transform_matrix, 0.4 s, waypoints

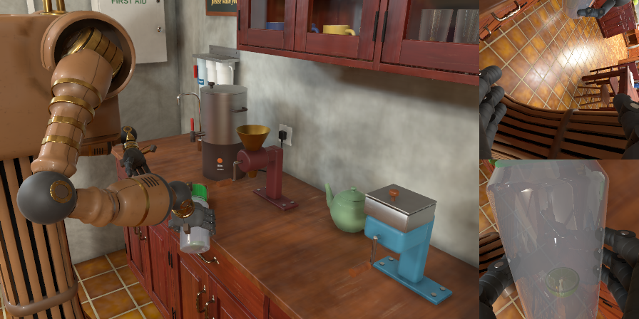R 309 -256 77, 44 45 -77, 81 -57 13, 80, tips 0 -52 145, 23 46 146, 0 45 146, -23 45 147. L 260 74 119, -15 -85 -50, -59 -33 74, 119, tips 0 69 145, 23 -67 146, 0 -67 147, -23 -67 146. Camera -176 -1209 704, 52 77 -36, 83 -56 1
right matrix: 0.380 0.811 0.444 0.309 0.685 -0.570 0.454 -0.256 0.621 0.132 -0.772 0.077; gripper: 0.080; thumb: 0.000 -0.052 0.145; index: 0.023 0.046 0.146; middle: 0.000 0.045 0.146; ring: -0.023 0.045 0.147
left matrix: 0.793 -0.590 -0.150 0.260 -0.405 -0.328 -0.853 0.074 0.455 0.737 -0.499 0.119; gripper: 0.119; thumb: 0.000 0.069 0.145; index: 0.023 -0.067 0.146; middle: 0.000 -0.067 0.147; ring: -0.023 -0.067 0.146

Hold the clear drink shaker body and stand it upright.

right matrix: 0.380 0.622 0.684 0.347 0.567 -0.741 0.359 -0.320 0.730 0.252 -0.635 0.097; gripper: 0.065; thumb: 0.000 -0.019 0.141; index: 0.023 0.029 0.145; middle: 0.000 0.027 0.145; ring: -0.023 0.027 0.145
left matrix: 0.793 -0.591 -0.149 0.260 -0.406 -0.329 -0.853 0.074 0.455 0.737 -0.500 0.119; gripper: 0.118; index: 0.023 -0.067 0.147
